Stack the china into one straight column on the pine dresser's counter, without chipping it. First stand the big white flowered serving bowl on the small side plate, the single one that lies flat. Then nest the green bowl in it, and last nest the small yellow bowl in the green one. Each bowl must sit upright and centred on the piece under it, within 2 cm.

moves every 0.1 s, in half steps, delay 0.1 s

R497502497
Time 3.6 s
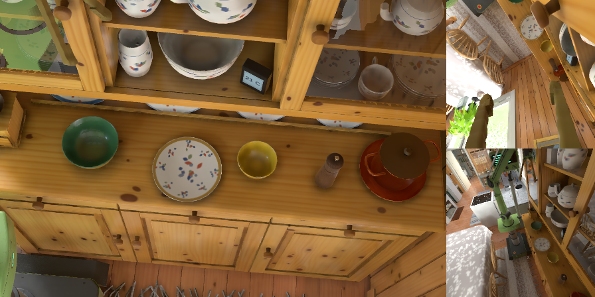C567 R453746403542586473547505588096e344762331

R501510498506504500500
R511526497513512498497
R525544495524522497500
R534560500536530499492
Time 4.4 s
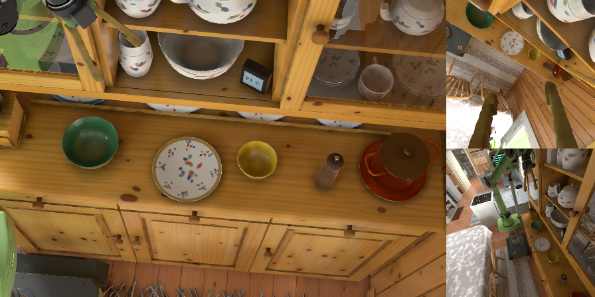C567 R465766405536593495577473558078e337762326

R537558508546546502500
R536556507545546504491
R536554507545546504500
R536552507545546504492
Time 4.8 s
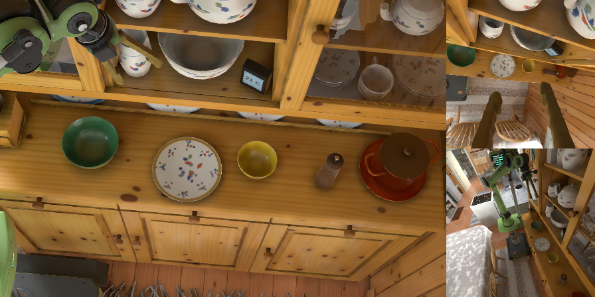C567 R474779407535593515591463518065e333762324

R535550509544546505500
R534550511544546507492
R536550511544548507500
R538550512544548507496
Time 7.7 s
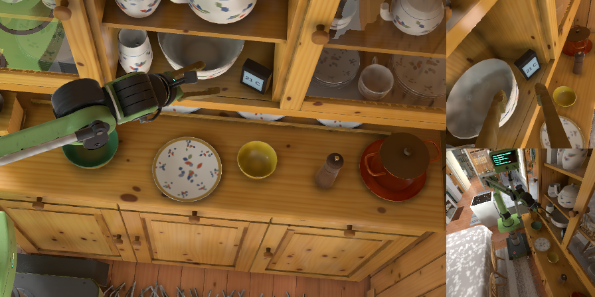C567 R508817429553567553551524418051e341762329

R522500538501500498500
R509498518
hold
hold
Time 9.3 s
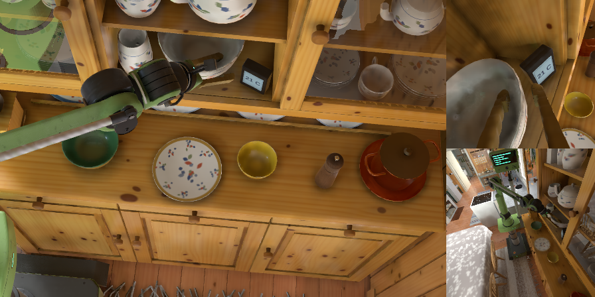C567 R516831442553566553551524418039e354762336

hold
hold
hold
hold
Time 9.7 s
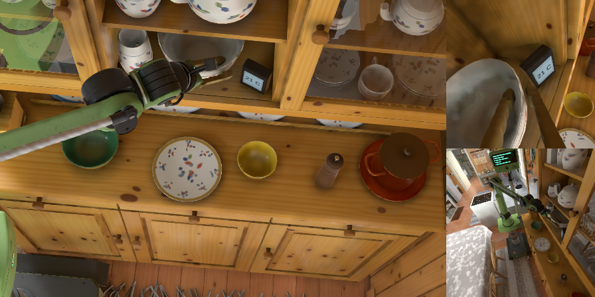C567 R516831442553566553551524418011e354762336

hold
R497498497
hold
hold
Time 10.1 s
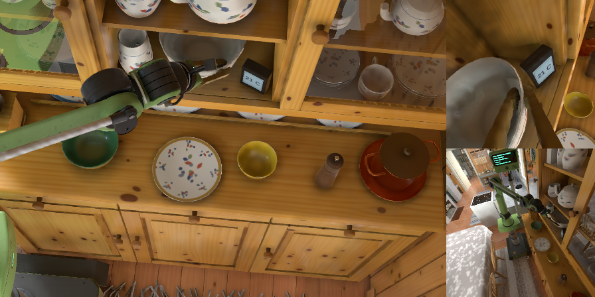C567 R516831442553566553552524418003e354762336

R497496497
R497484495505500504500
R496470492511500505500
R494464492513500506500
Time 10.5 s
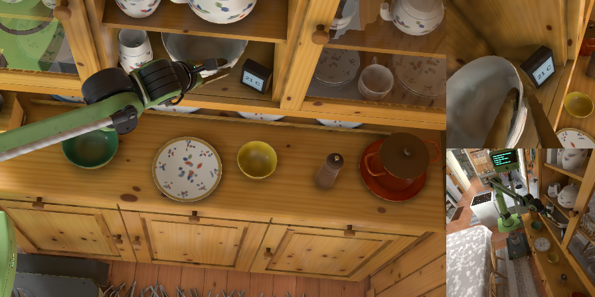C567 R516828441552566554551527418003e353762335

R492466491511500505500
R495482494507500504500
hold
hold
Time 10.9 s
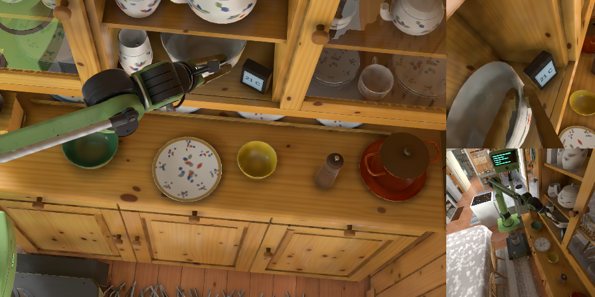C567 R516824441550565558550533420008e353762335

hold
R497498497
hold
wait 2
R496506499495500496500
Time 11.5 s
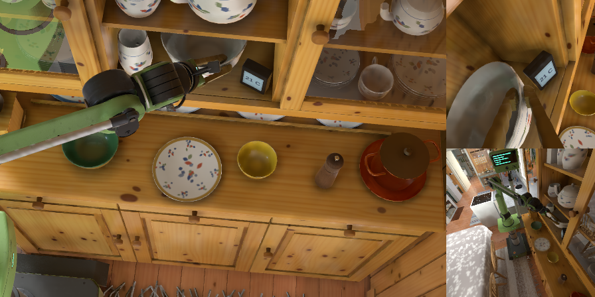C567 R516824441550565558550533420008e353762335

R496514499492500493500
R496516499492500493500
R497514495491500495532
R497508495495500496500
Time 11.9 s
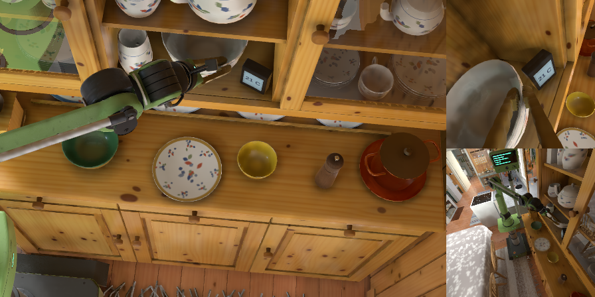C567 R516828441553566554551526418003e353762335

hold
hold
hold
hold
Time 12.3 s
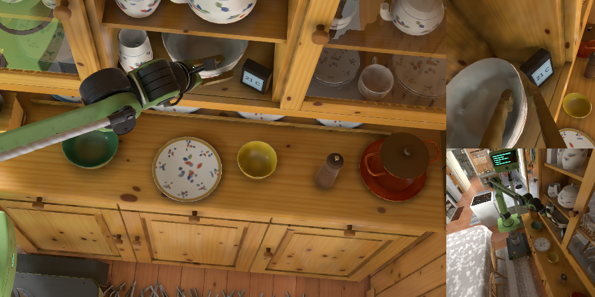C567 R516828440554566553552524418034e353762335

hold
hold
R501504503
R506508508
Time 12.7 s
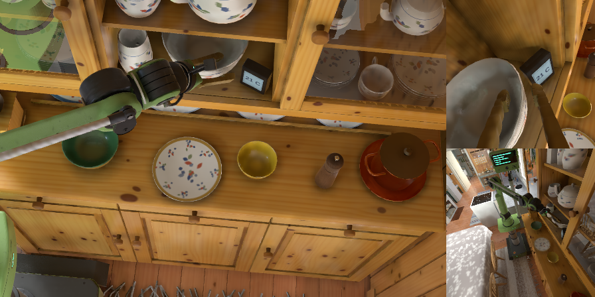C567 R516829441554566553552524418038e353762335

R510510509499500502500
R506508506
R503504503
hold
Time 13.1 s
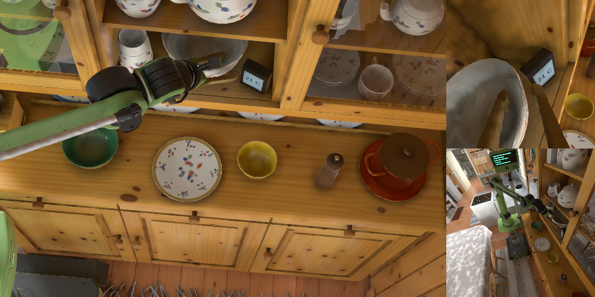C567 R518831443553566553551524418038e356763337

hold
R495498496500500500462
hold
hold
hold
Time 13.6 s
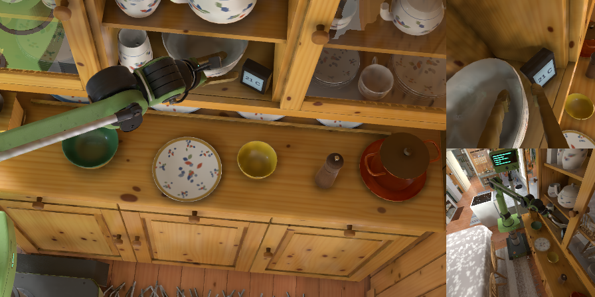C567 R518831443553567553551524418031e356763337

hold
hold
hold
hold
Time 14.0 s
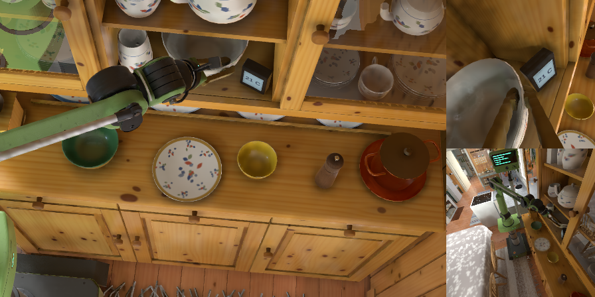C567 R518831443553567553551524418004e356763337

hold
hold
R497496497
R497484495504500501500
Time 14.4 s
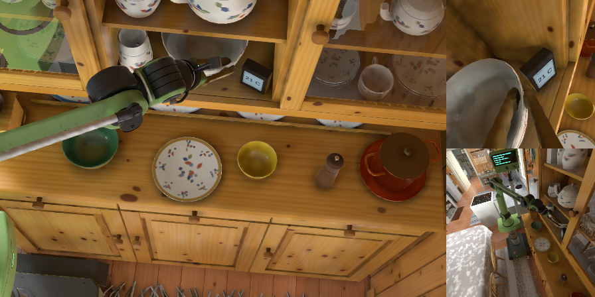C567 R518831443553567553551524418003e356763337

R496470492509500505500
R494466492511500505500
R494468492511500504500
R496478492508500502500
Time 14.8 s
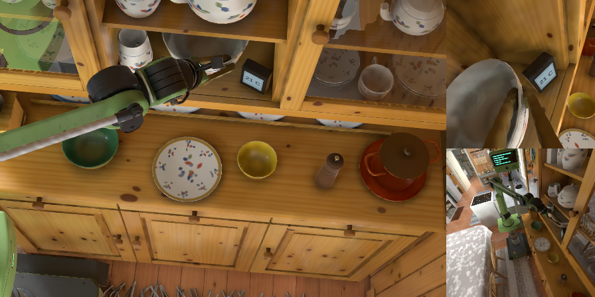C567 R518825442551565556551530419003e355762336

hold
R496496499504500501500
R496496499
R495494496506500502500
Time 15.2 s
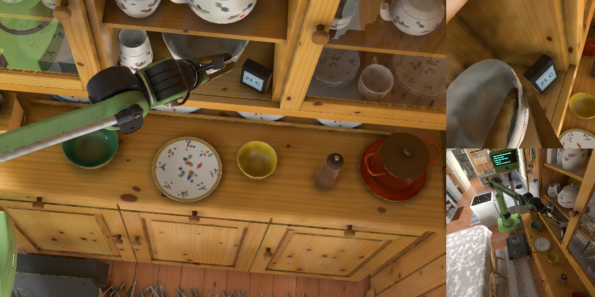C567 R518824442550565557551531420003e355762336

hold
hold
R490484484
R485470468
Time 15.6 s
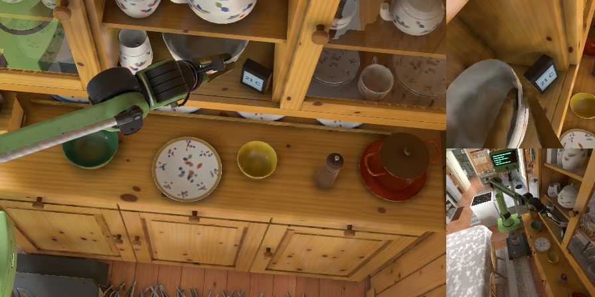C567 R518823441550565558550532420003e354762335

R477456445504502501500
R475454427
R474466408502502501500
R476482394502504501500
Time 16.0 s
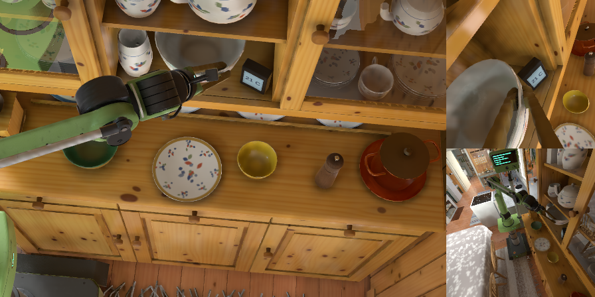C567 R514816427550564557550533420003e345762331

R480502389
R482522390502504501500
R485540395
R487552400499504502500
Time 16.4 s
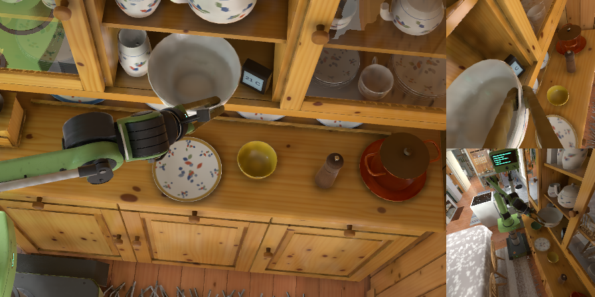C567 R511820404552564557549533419003e336762328

R489564408499506502500
R489572415501506503500
R487580421501506503500
R489584427501508503500
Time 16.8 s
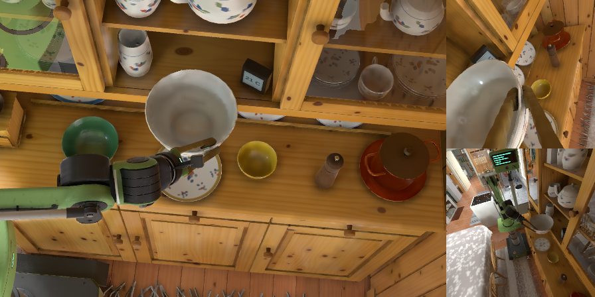C567 R510835387554564555546532417003e333762329

R487592440501508503500
R486596452501508503500
R484602466501510503500
R481604481501512504500
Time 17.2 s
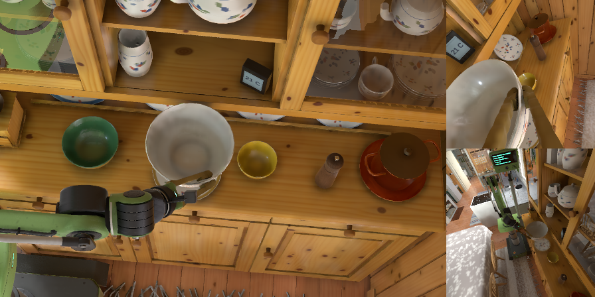C567 R508856377558564551541532414003e336762330

R478600504501512504500
R480598523501512503500
R481592542501512503500
R482590551503510503500
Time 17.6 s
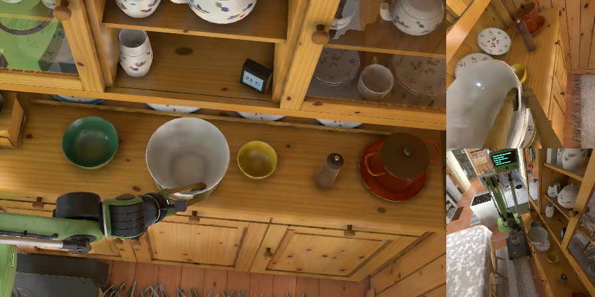C567 R505879381563564544531531410003e345762330

R486590552503508503500
R488590545503504503500
R491584529503502503500
R494572513
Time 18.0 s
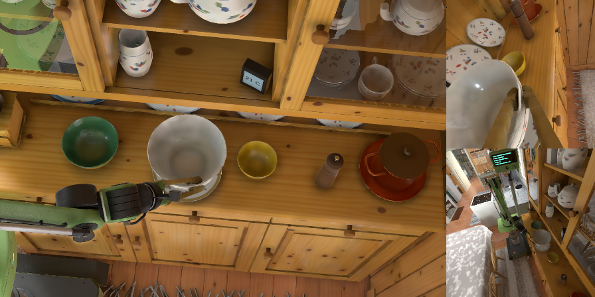C567 R503898391565564541527531409003e362763335

R497554503
R496538499
R497518497
R497502497
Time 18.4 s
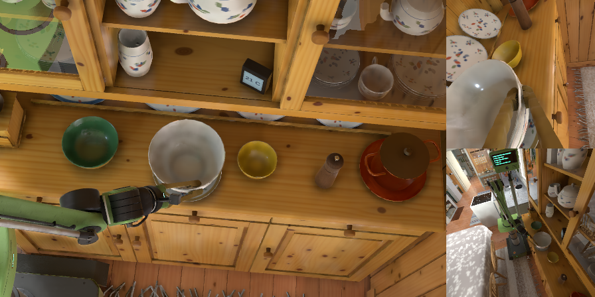C567 R503908392564565541527531409003e372765338

hold
hold
R497498497
R497500497
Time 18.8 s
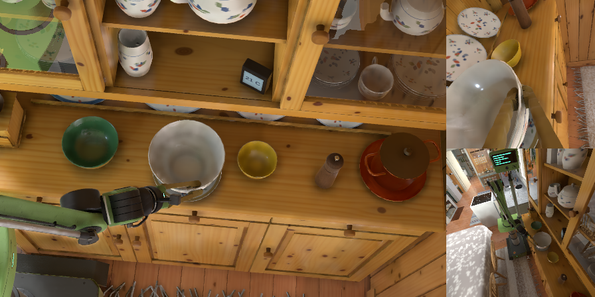C567 R503908392564565541527531409003e372765338

R497502497
R497504497
R497504497
R497504497
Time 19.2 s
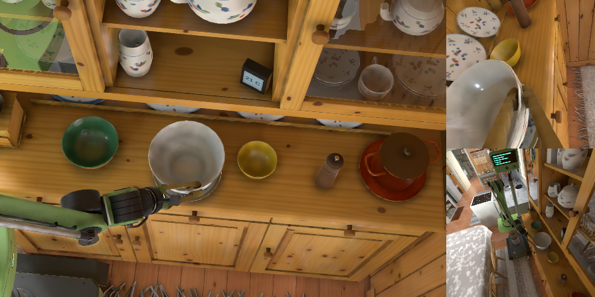C567 R503909391564565541527531409003e373766338

R497504497
R497504497
R499504497504500501500
R499504497
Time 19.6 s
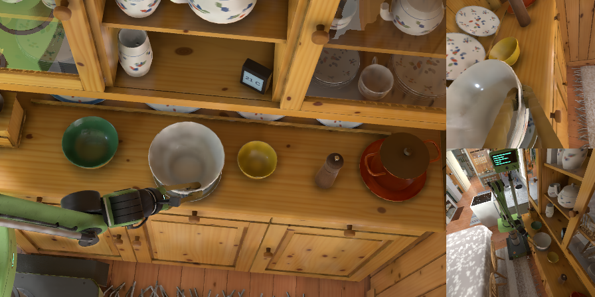C567 R503910391564565541527532409003e375766338

R499504497
R496498499
hold
hold
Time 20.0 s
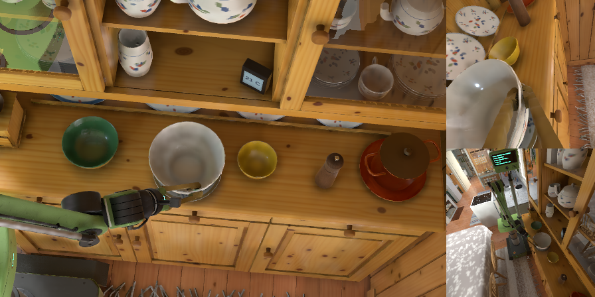C567 R503911392564565541527532409003e375766338

hold
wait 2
R499500497500500500513
hold
hold
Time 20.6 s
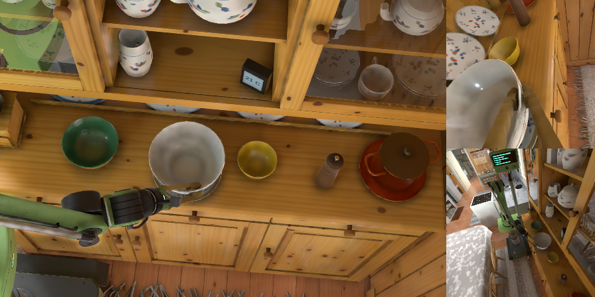C567 R503911392564565541527531409003e375766339

hold
hold
hold
R495492494500500500519
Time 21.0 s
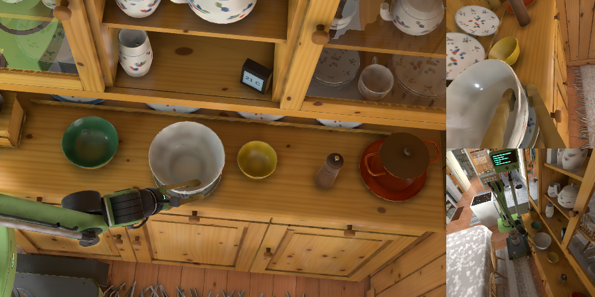C567 R503911392564565541527532409019e375766339

R488478490
R479462487
R476454484
R472448483
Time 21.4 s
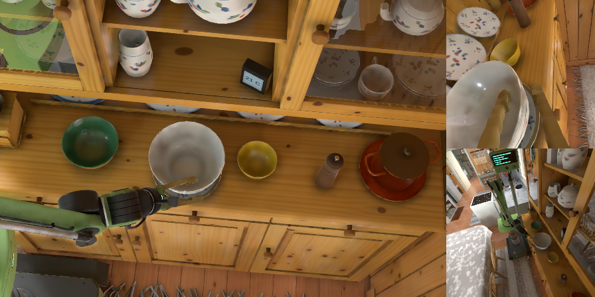C567 R500905390564565541526532409038e365764336

R468444482500496500500
R455440484499494502500
R437440489498490506500
R417450497495488509500
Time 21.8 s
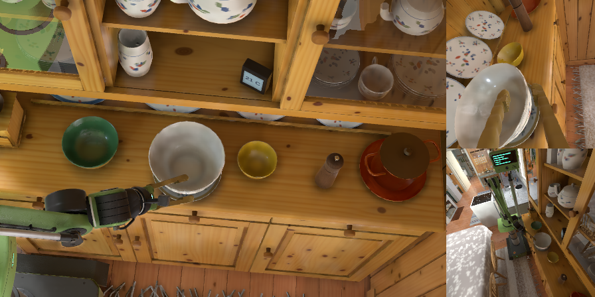C567 R492893387561567542529531409038e344762330

R405472510495484511500
R399494523496480513500
R398512531495478515500
R401526536495476517500
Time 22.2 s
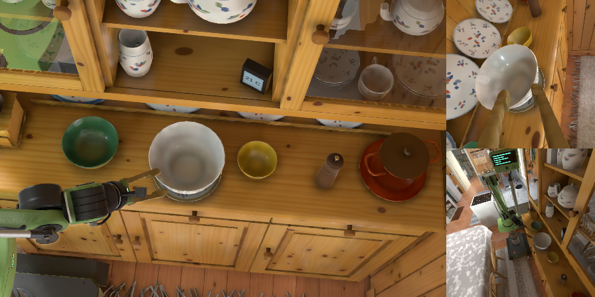C567 R472889389549574546537530412038e325763325

R403536541492474518500
R407542544492474520500
R407544544491474522500
R412544542493474523500
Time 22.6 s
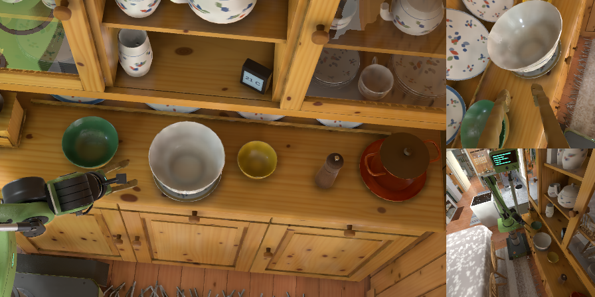C567 R452897398531582548548530417038e324763322

R422540536494478519500
R437532528496484513500
R453524523497490510500
R471516514
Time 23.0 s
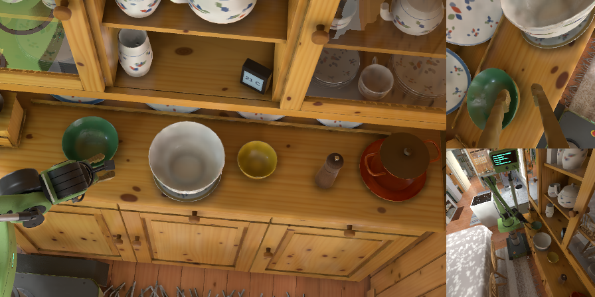C567 R437905405515587546555531423038e328763322

hold
hold
R496498499
hold
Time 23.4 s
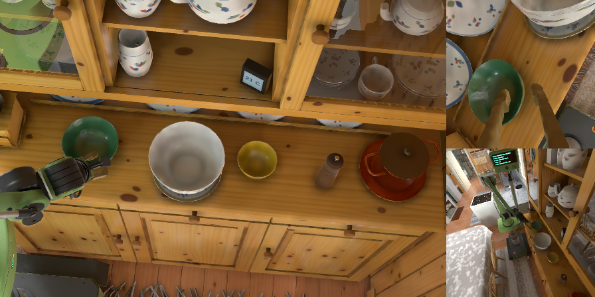C567 R435906406513588546556532423038e329763323

R497506501
R501522511502498501500
R504536520501498503492
R507544525
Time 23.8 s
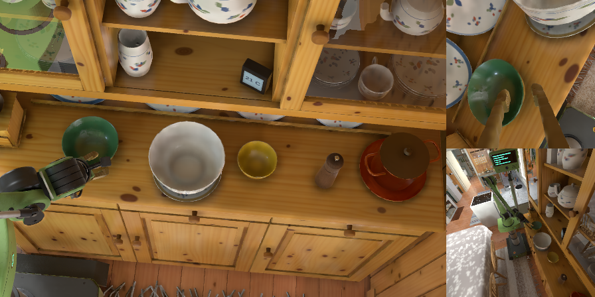C567 R435910408513587547556533424038e337762326

R505544523500500500488
R505538518
R501524511
hold
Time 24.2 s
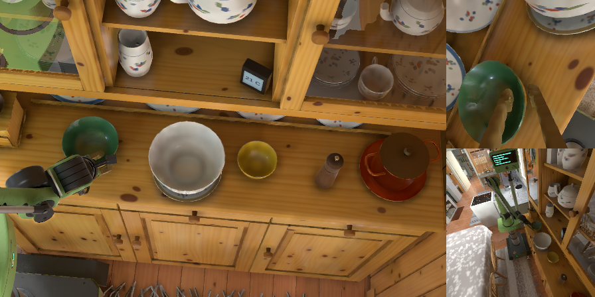C567 R436919413512587547556533424026e349762334

R498500499
R497498497500500500474
hold
hold
